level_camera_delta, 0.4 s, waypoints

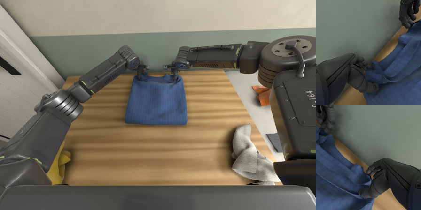R 90 466 532, 0 100 0, -6 0 100, 46, tips 12 10 104, 18 69 105, 4 69 106, -11 69 102, -24 71 92. L -95 465 534, 0 100 0, -12 0 -99, 46, tips 13 -10 104, 18 -68 105, 3 -69 105, -11 -69 102, -23 -71 92. Base. Head 0 54. Camera 639, 0 82 58, 100 0 0

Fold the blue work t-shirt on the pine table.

R500519500500500500501t500500500i500500500m500500500r500501500l500500500 L500519500500500500500t500500500i500500500m500500500r500500500l500500500 E501500
